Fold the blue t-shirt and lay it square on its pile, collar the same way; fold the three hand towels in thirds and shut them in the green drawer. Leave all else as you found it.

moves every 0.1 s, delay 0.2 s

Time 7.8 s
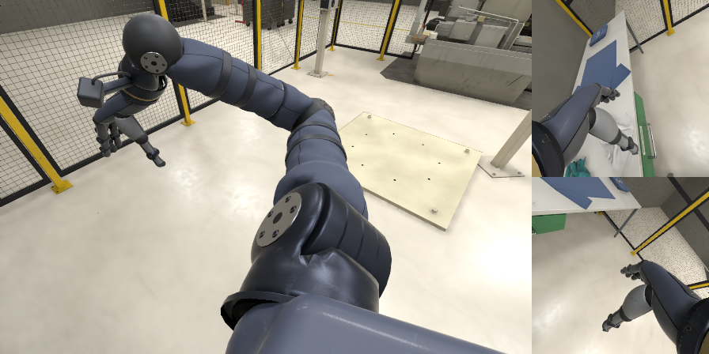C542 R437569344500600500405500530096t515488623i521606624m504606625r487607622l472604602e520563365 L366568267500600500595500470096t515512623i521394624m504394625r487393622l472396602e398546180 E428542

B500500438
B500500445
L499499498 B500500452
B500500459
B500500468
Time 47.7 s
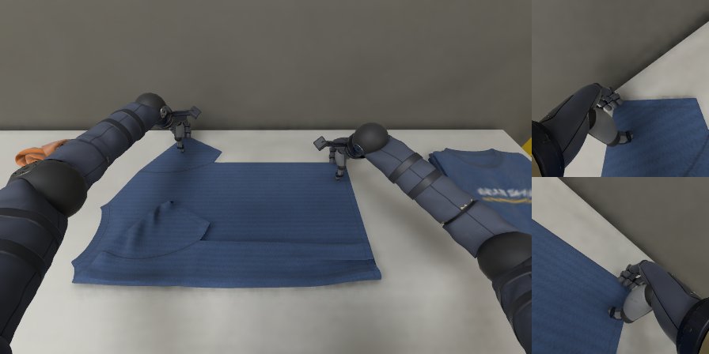C549 R553633381500600500499500600052t515513624i521580625m504580625r488580622l472583609e600593291 L432634411500600500501500400057t515490624i521417625m504417625r488417622l473415610e418573309 E500548

hold
R500501500 L500500500
R500502500 L500501500
L500502500
R500502500 L500502499
R500503500 L500501499
R500503499 L500501500
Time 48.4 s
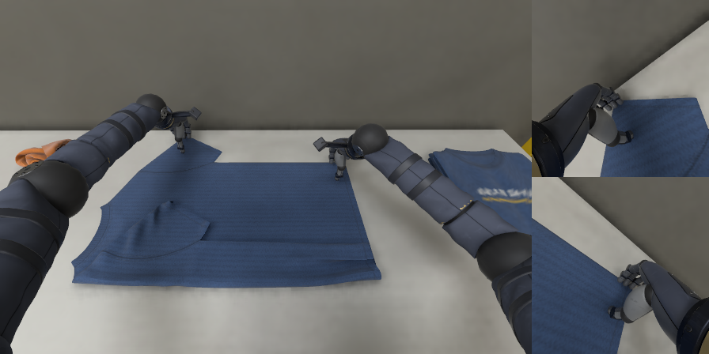C549 R553634381500600500499500600052t515513624i521580625m504580625r488580622l472583609e599594291 L432634411500600500501500400057t515490624i521417625m504417625r488417622l473415610e418573309 E500548

R500503499 L500502500
L500503500
R501504500m500500501
L500503500
hold
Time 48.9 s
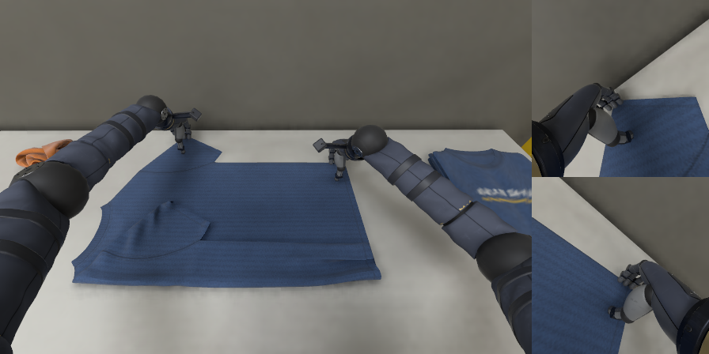C548 R553635381500600500499500600052t515513624i521580625m504580625r488580622l472583609e599594291 L432635411500600500501500400057t515490624i521417625m504417625r488417622l473415610e418573310 E500548

hold
R500504499t500505500i500495500m500495500r500495500l500495500 L500503499t500494500i500505500m500505500r500505500l500503499
R500504497 L500503498
R501505496m500495500r500495500l500495500 L500504496t500494500i500505500m500505500r500505500l500503500
R501505496t500505500i500496500m500495500r500494500l500495500 L499504495t500495500i500505500m500505500r500505500l500505500
R500504496i500496500m500495500l501494500 L499505495i500505500m500505500r500505500l500506500
R500504496t500503500m500495500r500494500l501494500 L500505496t500496500i500505500m500505500r500506500l500504500
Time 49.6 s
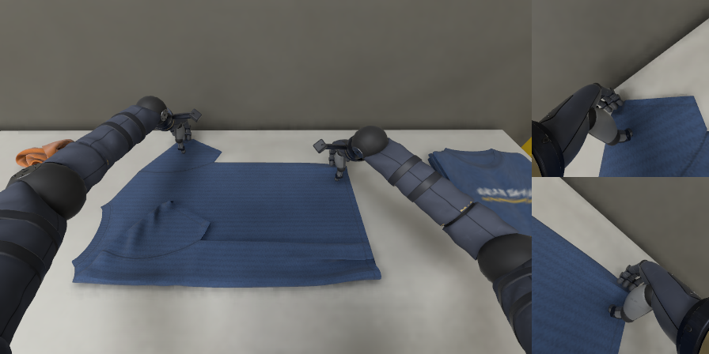C548 R553635381500600500499500600044t515516624i521576625m504575625r488576622l472578609e600594290 L433635411500600501501501400049t514485624i521421625m504421625r488421622l473418609e417574309 E500548

R500505496t500503500i500496500m500495500r500494500l500495500 L500505495t500497500i500505500m500505500r500506500l500505500
R501504496t500503500m500495500r500494500l500495500 L499504495t501497500i500505500m500505500r500506500l500505500
R501504495i500497500m500496500r500494500l500495500 L499504495t501497500i500505500m500505500r500506500
R500504495t500502501i500497501m500496501r500494500l500495500 L500505495t500497500i500504500m500505500r500506500l500505500
R500504496t500501501i500497500m500496500r500494500l500495500 L500505495t500497500i500504500m500505500r500506500l500505500
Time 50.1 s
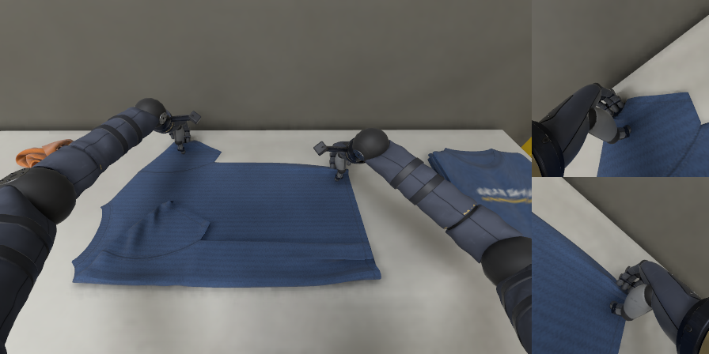C548 R553635379500600500499500600031t515524624i521570625m504568625r488566622l472569609e601594289 L433635408500600501501501400036t515479624i521427625m504429625r488430622l473427609e413574307 E500548

R500505496t500502501i500496500m500495500r500494500l500495500 L499505495t500497500i500504500m500505500r500506500l500505500
R500505496t500503501i500495500m500495500r500494500l500495500 L499504496499500500500t500497500i500504500m500505500r500506500l500505500
Rt500503500m500495500r500494500l500495500 Lt500497500i500504500m500505500r500506500l500505500
Rt500503500i500495500m500495500r500494499l500495500 L499505499t500497500i501504500m500505500r500506500l500505500
Rt500504500i500495500m500495500r500494499l500495500 Lt500496500i501504500m500505500r500506499l500505500
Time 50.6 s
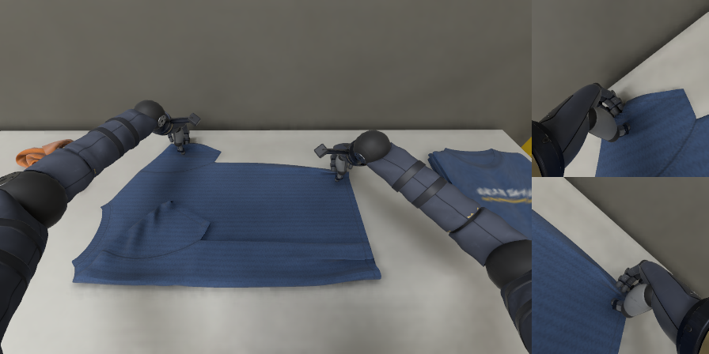C548 R553635377500600501499499600018t515530624i521565625m504561625r488557622l472562609e602595288 L433635406500600501501501400024t515474624i520433625m504436625r488440622l472434609e410575306 E500548

Ri500495500m500495500r500494500l500495500 Li500504500m500505500r500506499l500505500
Rt500504500i500495500m500495500r500495500l500495500 Lt500496500i500504500m500505500r500506500l500505500
Rt500505500i500494500m500495500l501495500 Lt500496500i500503500m500505500l500505500
Rt500505500i500494500m500495500l501495500 Lt500496500i500503500m500505500r500504500l500505500
Rt500505500i500494500m500495500 Lt500495500i500503500m500505500l500505500
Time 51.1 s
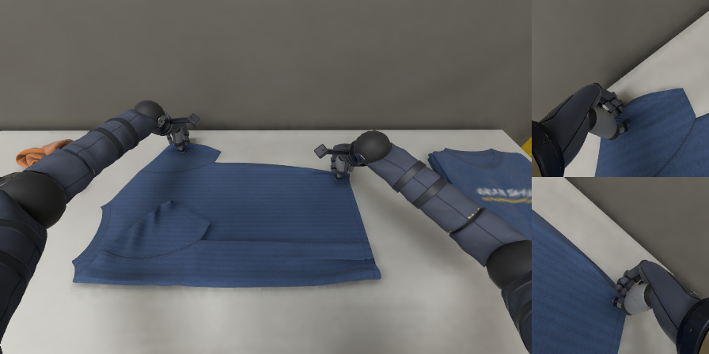C548 R553635377500600500499500600007t515534624i521558626m504553625r488548622l472554609e602595288 L433635406500600501501501400013t515469624i521439625m504444625r488449622l472442609e410575306 E500548

Rt500501499i500494499m500495499 Lt500495500i500503501m500505500l500505500
Rt500501499i500493498m500496499 Lt500494500i500503501m500505500l500505500
Rt501508498i500495498 L500505500t500494500i500504501
Rt501514497i500495498m500497498 Lt500492500i500505500
Rt501516496i500494498 Lt500497499i500506499
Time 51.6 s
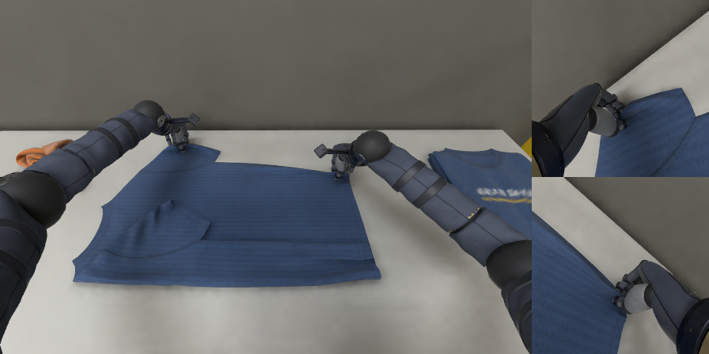C548 R553634377500600501499499600002t515533625i521551626m504549626r488547622l473549609e602595288 L433635406500600501501501400002t515465625i521445626m504451626r488453622l472450609e410575306 E500548

Lt500495499i500506499
Lt501489497m501504498
Lt501484496i499506498m501505498
Lt502482495i499506498
Rm501495498
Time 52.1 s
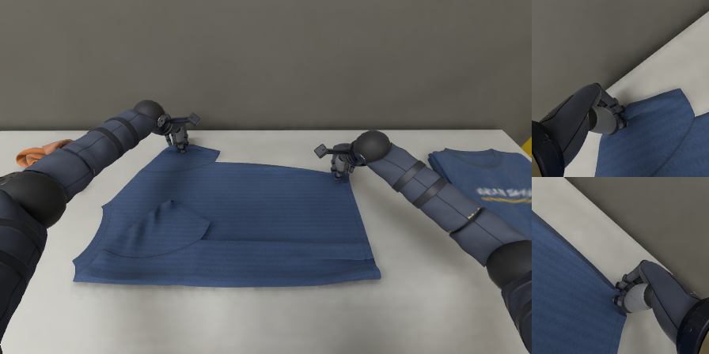C548 R553634377500600500499500600001t515535625i522552626m504550626r488547622l473549609e602595288 L433635406500600500501500400000t514465626i521449626m504451626r488453622l472451609e410575306 E500548

Rt502522492i498489495m501493497e504495500 Lt503474490i499511495m500508496
Rt504533485i497483492m501490495e509485504 Lt504463483i498518492m501511494
Rt505538481i497480490m501489493e512478506 Lt505459479i498520490m501512493
Re512475507
Ri495482491e510475507
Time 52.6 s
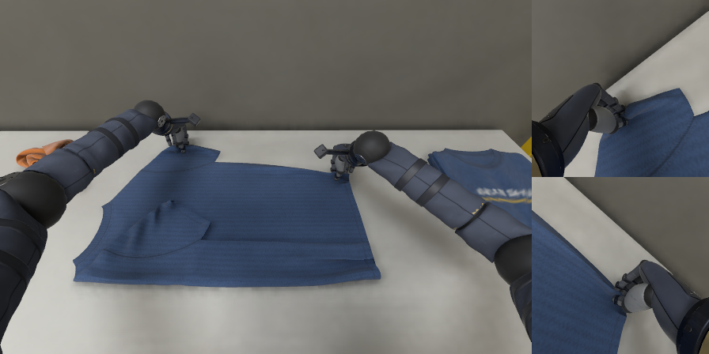C548 R553635377500600501499499600000t515536625i524551626m504550626r488547622l473549609e604591289 L433635406500600500501500400000t515463626i522449626m505451626r488453622l472451609e410575306 E500548

R501505501m501488494e508475507
Ri497481491e507475507 Lt505461480
Ri498480490e504476508
Re503476507
Re501475508
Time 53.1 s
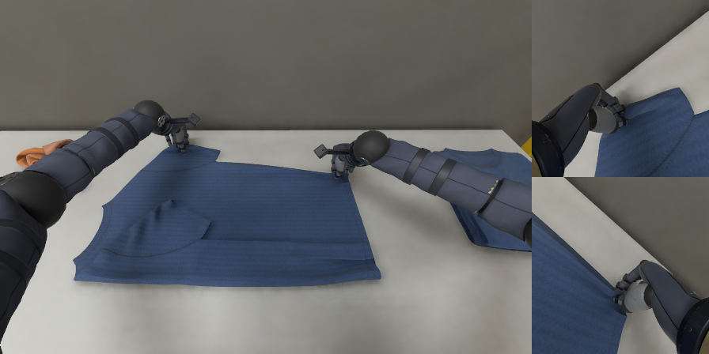C548 R553634377501600501499499600000t514537624i521551626m509551626r488547622l473549609e609575295 L433635406500600500501500400000t515462625i522448626m505451626r488453622l472451609e410575306 E500548

Ri497481491e500474508
Re498475508
Re497473508
Re495474508
Re492475509
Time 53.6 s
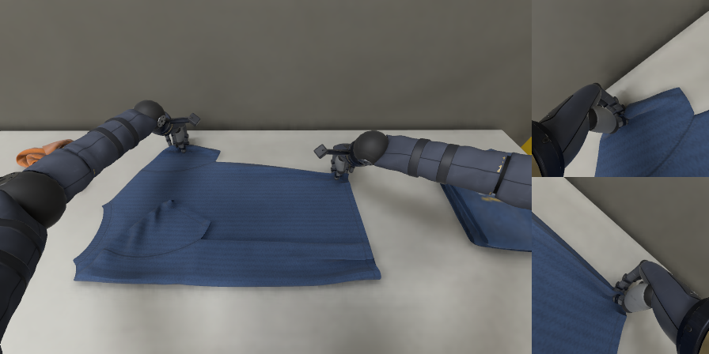C548 R553635377500600501499499600000t514537624i521551626m508551626r488547622l473549609e609563298 L433635406500600500501500400000t515462625i522448626m505451626r488453622l472451609e410575306 E500548

Re491475508 Le501502500
Re490476508 Le501503500
R501504500e491480506 L499502499
R501501499e497490502 L499496497
R501498498500500500500e501495499 L499487494
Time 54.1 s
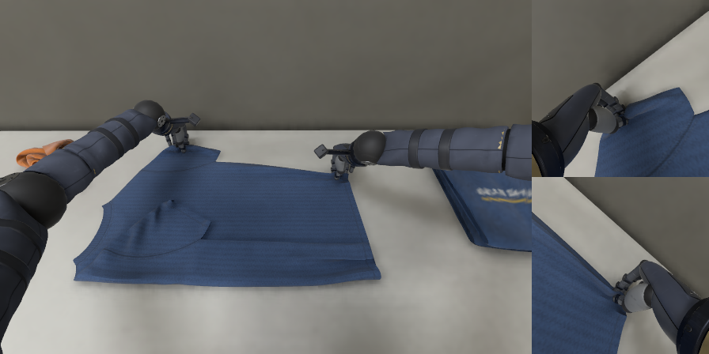C548 R553635377500600501499499600000t514537624i521551626m508551626r488547622l473549609e605549303 L433635406500600500501500400000t515462625i522448626m505450626r488453622l472451609e410575306 E500548

R501494497501500501500 L500478490
R501490496 L500475487
R500489496501500500500 L500474485
R500491496501500500500 L500478483
R500493496502500500500 L500480482501500500500e480490489
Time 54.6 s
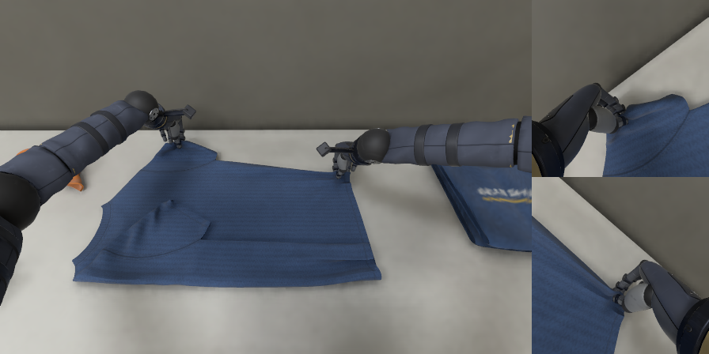C548 R553631375500600501499499600000t514537624i521551626m508551626r488547622l473549609e606545302 L433625401500600500501500400000t515462625i522448626m505450626r488453622l472451609e403572302 E500548

R500493495 L500481479
R500493494502500500500 L500482477501500499500
R500494494 L500484476501500499500
R500496495502500500500 L500486475501500500500
R500496494 L500488475501500500500
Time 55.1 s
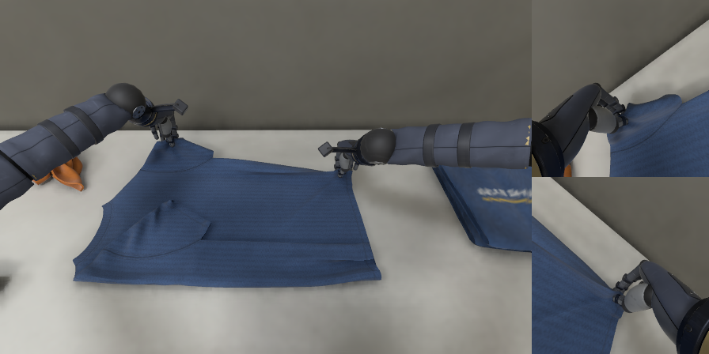C549 R553628372500600505499495600000t514537624i521551626m508551626r488547622l473549609e608543299 L433614389500600503501503400000t515462625i522448626m505450626r488453622l472451609e392568295 E500548

R501496493502500500500 L500490474502500500500
R500496493 L500491473502501500500
R500497492502500500500 L500492471502501500500
R500498492502500500500 L500494471502500500500
R500499492502500500500 L501497472502500500500
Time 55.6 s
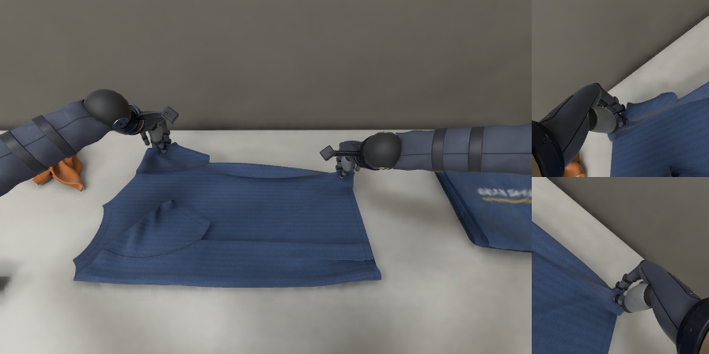C549 R553625369500600508499492600000t514537624i521551626m508551626r488547622l473549609e612543296 L433608373500600507501507400000t515462625i522448626m505450626r488453622l472451609e380566284 E500548

R500499492502500500500 L501500472502500500500e487495482
R500500492502500500500 L500503472502500500500
R500500492503500500500 L500503472503500500500
R500500491 L500505471503500500500
R500500491502500500500 L500506472502500500500
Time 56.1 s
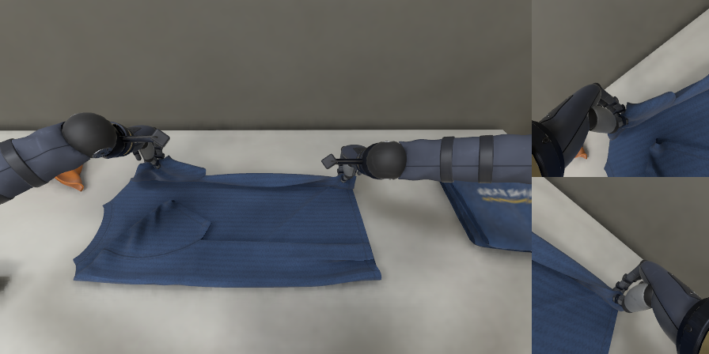C549 R553625365500599512499488599000t514537624i521551626m508551626r488547622l473549609e614544294 L433608360500599512501512401000t515462625i522448626m505450626r488453622l472451609e374565275 E500548

R501501492502500500500 L500507473502500500500
R500502492502500500500 L500509473502500500500
R500503492502500500500 L500512474502500500500i497521490
R500504492503499500500 L501514475502500500500
R501504492 L501515475502500500500
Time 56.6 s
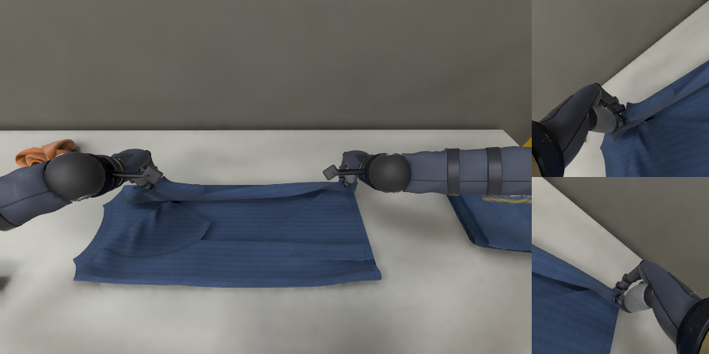C549 R553625360500599516499484599000t514537624i521551626m508551626r488547622l473549609e617545292 L433612345500599517501517401000t515462625i522448626m505450626r488453622l472451609e369564264 E500548

R500505491502500500500 L500516476502500500500
R500507491502500500500 L500517477
R500507492502500500500 L500518478502501500500
R500508492502500500500 L500518479
R498508492502500501500e507529489 L500517481502500500500
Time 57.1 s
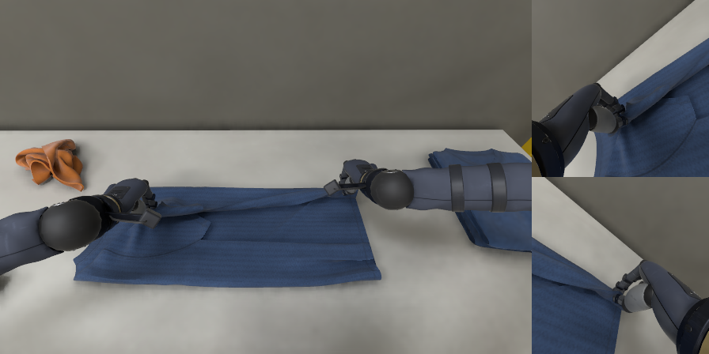C549 R553628356500598521499479598000t514537624i521551626m509551626r488547622l473549609e619549290 L433620332500598521501521402000t515462625i521448626m505450626r488453622l472451609e366564255 E500548

R498505494e513548478 L501513486
R505503497500501500500e510540479 L501508492
Re505517489
L500501500
hold
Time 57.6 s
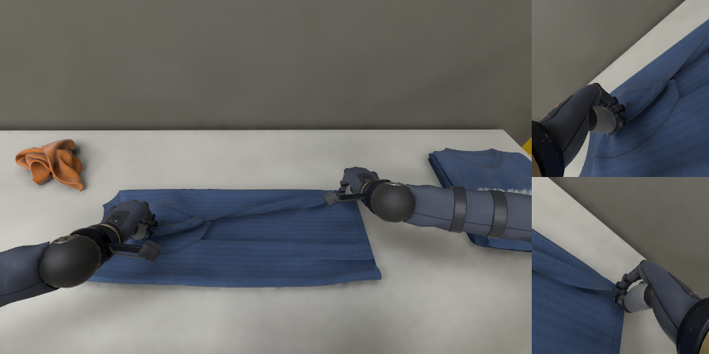C548 R554631353499597522500478597000t514537624i521551626m509551626r488547622l473549609e623565282 L433627324500597523501523403000t515462625i521448626m505450626r488453622l472451609e365565251 E500548

R500500500
hold
hold
R499500500499500499500t505535483 L500500500498500500500i498521490l500499500
R498501499498500499500t503523489i499491495m496496496r499507501l498506501 L499500500496500500500t503475488i499511495m499504496r499493501l499493501
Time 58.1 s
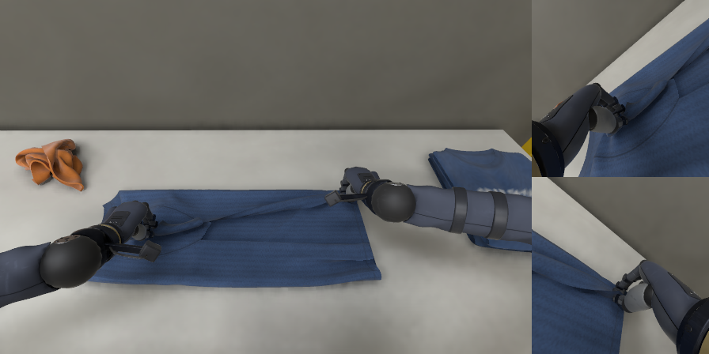C549 R554631353499597523499477597000t514537624i521551626m509551626r488547622l473549609e623565282 L433627324500597523501523403000t515462625i521448626m505450626r488453622l472451609e365565251 E500548

R499501499495500500500t501499498i500510500m496512499r499517501l497516502 L499499500494500500500t501500497i500491499m499487499r499483501l498481502
R500500498493499500500t501481501i500522500m498519500r499529502l499524501 L500499499492500500500t501519499i500480500m499473501r499471502l500475500
R500499497493499500500t501477501i499522500m498522500r500520500l501523499 L501500497491500500500t501524500i499478499m501478500r501481500
R500500496493500500500t500480501i499518499m499515500r501509499l502514498 L502501495491500500500t500522501i500482499m501485499r501491499l502491499
R500501496493500500500t500492499i500507499r501504498l502507498 L502500494492500500500t500509500i500493499r501496498l501494499
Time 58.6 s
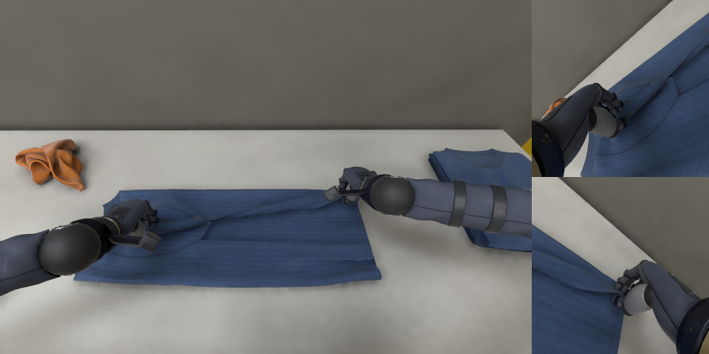C549 R554631352500599515499485599021t515530624i522566626m505565626r486569624l470568611e623564283 L433627324500599513501513401021t515469624i521435626m503432627r487431623l471430611e365564252 E500548

R499500495493500500500t500499500 L502500492491500500500t500501500i500498500r500496499
R500500493494500500500i500499500 L503500490491500500500m499500500
R500500491494500500500l500501500 L503500488491500500500m500501500
R500500489494500500500r500501500 L503499486491500500500e499495503
R500499488494500500500 L503499485491500500500
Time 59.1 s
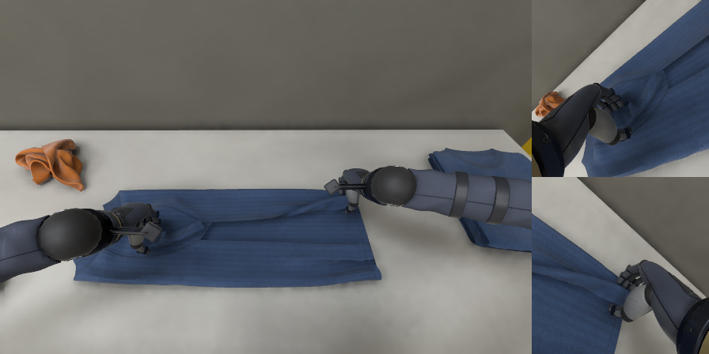C549 R554631349500600502499498600044t515517624i521577625m504576625r487576621l473578609e622561284 L435628319500600496501496400044t515483624i521423625m504423625r488423622l472422609e366564254 E500548

R501500487494500499500 L502499484492500500500
R500500486494500499500 L502500483492500500500
R500500485495500500500 L501500483491500500500
R500500484495500500500 L501499483491500500500
R501500482494500500500 L501499483491500500500
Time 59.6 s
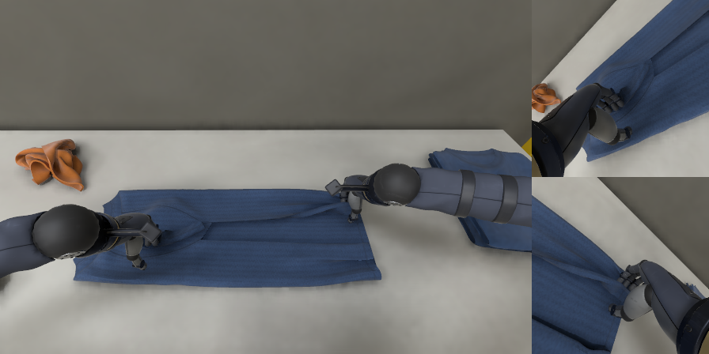C549 R554631341501600491499509600044t515518625i521576625m504576625r487577621l473579609e623560284 L436627309500598480501480402044t515483624i521423625m504424625r488423622l472422609e366563255 E500548

R501499482494500500500 L501499484491500500500
R500498485495500500500 L501499487491500500500
R500496488495500500500 L501497490492500500500
R500489491496500500500 L499490494494500500500
R500482493496500500500 L498483496495500500500
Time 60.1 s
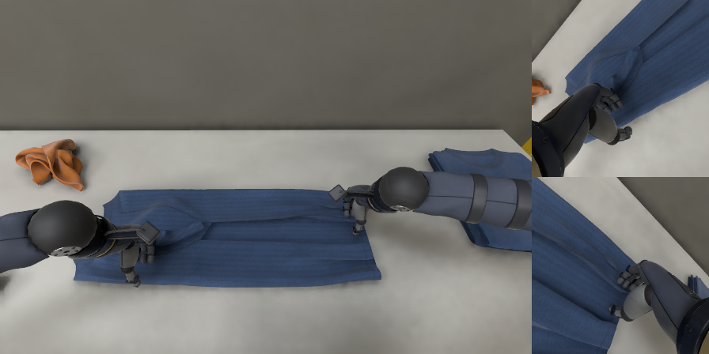C548 R554631332501598482499518598044t515518625i521576625m504576625r487577621l473579609e625559282 L436626300500593464501464407043t515483624i521423625m504424625r488423622l472422609e366562255 E500548

R500478495497500500500 L497480496496500500500
R499476497497500500500 L496479498496500500500
R499477499 L496480500
R500478500 L496481502498500500500
R500478501499500500500 L496482503
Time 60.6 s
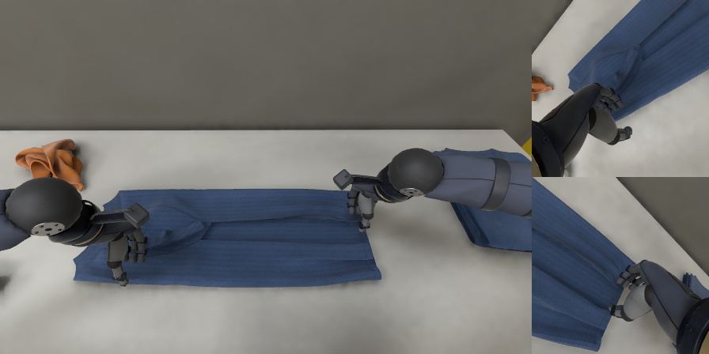C548 R554620329500597476499524597044t515518625i521576625m504576625r487577621l473579609e626555281 L435617298501590457501457410043t515482624i521423625m504424625r488423622l472422609e365559255 E500548

R500478501 L496482504498500500500
R500478502 L495482506
R499480502499500500500 L495482507
R499483502 L496486506499500500500
R500488501 L497491504
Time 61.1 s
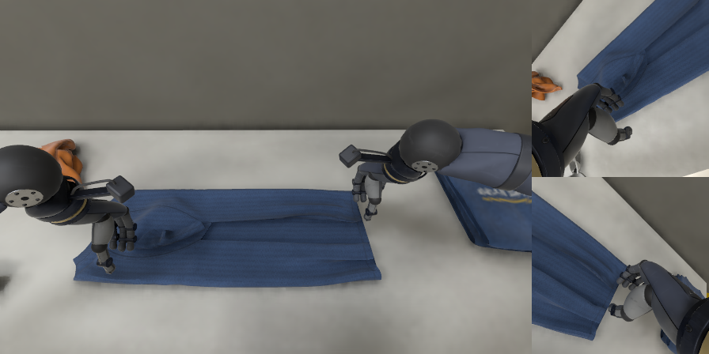C549 R554608329500597475499525597044t515518625i521576625m504576625r487577621l473579609e626550280 L433607300501589454501454411043t515482624i521423625m504424625r488423622l472422609e365557255 E500548

R500494501 L499495502
hold
hold
hold
L501500508502500500500t500492500i500508500m500508500r500508500l500509500
L502501516504500500500t500488500i500511500m500511500r500512500l500512500
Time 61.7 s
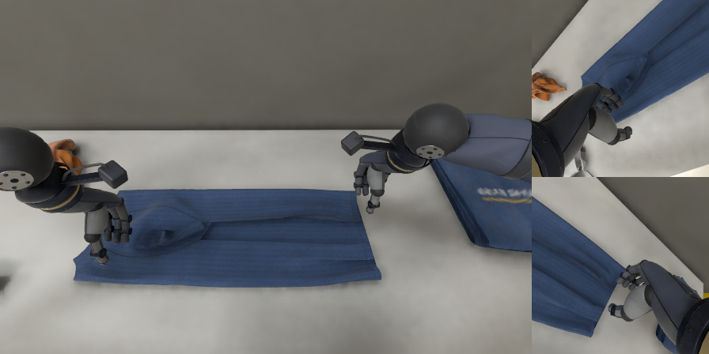C549 R553604330500597474499526597044t515518625i521576625m504576625r487577621l473579609e626548281 L432603302501589454501454411043t515482624i521423625m504424625r488423622l472422609e365556256 E500548

L504502523506500500500t500489500i500511500m500511500r500512500l500512500
L505503527508500500500t500490500i500511500m500510500r500510500l501505500
L505505528509500500500t500497500i500504500m500504500r500505500l501505500e504501512
Re500496500 L504507527509500500500t500497500i500505500m500504500r500504500e504502510
L504507525510500500500t500501500i500501500m499500500l500503500
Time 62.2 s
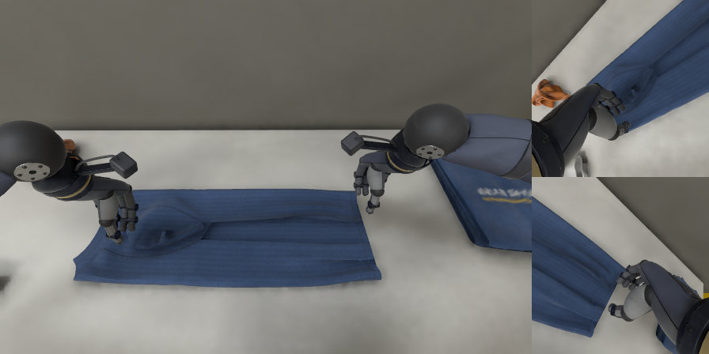C549 R553604330500597474499526597044t515518625i521576625m504576625r487577621l473579609e626548281 L433604311501592461501461408019t515470624i521436625m504437625r488436622l472435609e367558261 E500548

L504509523510501500500t500494498i500504499m500502499r500501500
L504510522509500500500t499498500i500501500m500501500
L504511521509500500500t500494499i500503500
L503512521509500500500t501489497i500506498m500503499
L503514519508500500500t500502500i500499500m500499500
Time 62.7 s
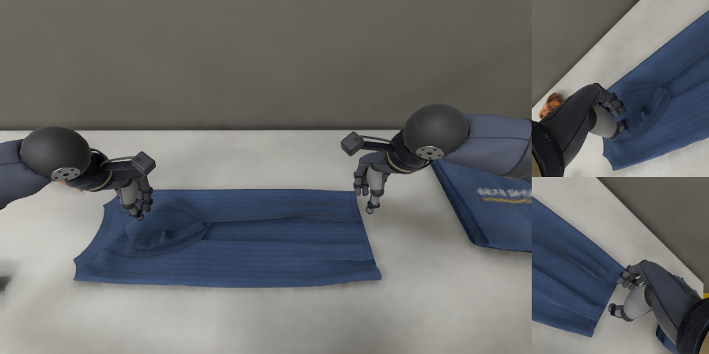C548 R553604330500597474499526597044t515518625i521576625m504576625r487577621l473579609e626547281 L435609326500597477501477403009t515465623i521441625m504440625r488440622l473438609e369561266 E500548

L503518519507500500500t499504502m500499501
L503522518506500500500t499507502m500499501
L503524515506500500500
L503525509505500500500
L503524498
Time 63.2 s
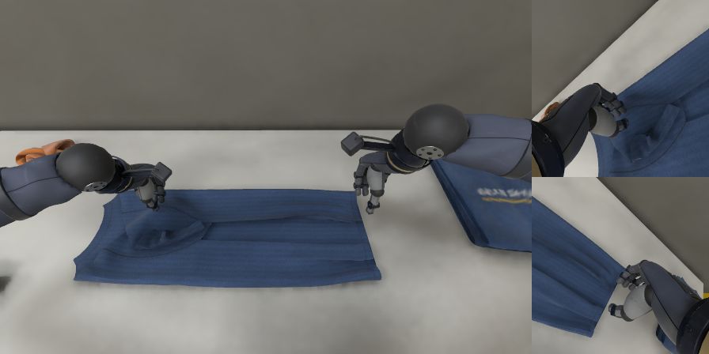C549 R553604330500597474499526597044t515518625i521576625m504576625r487577621l473579609e626547281 L437619338500600492500492400010t515466624i521441625m504440625r488440622l473438609e372567269 E500548

L502522487500500500500
L502514480497500500500
L503505477496500500500
L503501474495500500500
L503500472494500500500e496494494
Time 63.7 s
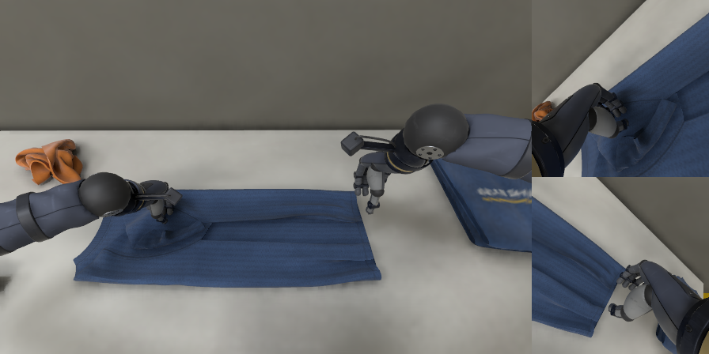C549 R553604330500597474499526597044t515518625i521576625m504576625r487577621l473579609e626547281 L438630335500600493500493400010t515466624i521440625m504441625r488440622l473438609e372571267 E500548

L504500472494500500500e496493495
L504500472493500500500
L503500471493500500500
L503500470492500500500
L503500471492500500500
